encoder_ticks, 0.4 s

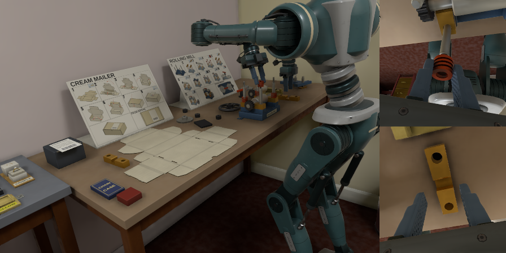R joints 91 55 -115 114 -99 68 -133, 395 -240 65, -1 0 -100, 23 -97 0, 46. L joints 94 27 -100 111 -66 90 -111, 301 80 177, -42 10 -90, -22 -97 0, 26. Torso joints 420. Base. Camera -609 1066 471, 79 -51 -34, -57 -81 -10
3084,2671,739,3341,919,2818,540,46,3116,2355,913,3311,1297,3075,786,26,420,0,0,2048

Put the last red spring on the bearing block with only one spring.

3085,2672,739,3341,920,2819,540,46,3100,2353,899,3308,1276,3061,781,0,420,0,0,2048
